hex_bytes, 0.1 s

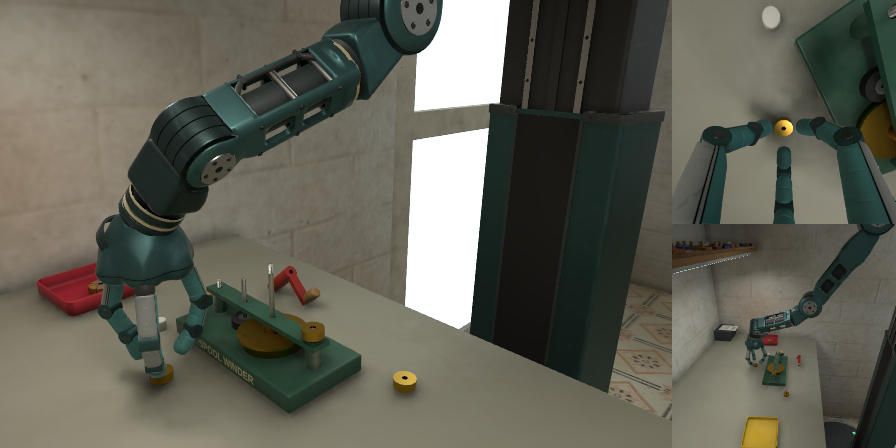R -195 302 481, 0 100 0, 96 0 -28, 34, tips 0 -25 152, 22 13 152, -22 13 153. Base. Camera 340, 0 31 95, 100 0 0

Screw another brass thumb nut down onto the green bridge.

7FF7F984D800800800C5C800800800800800800800800800800800800
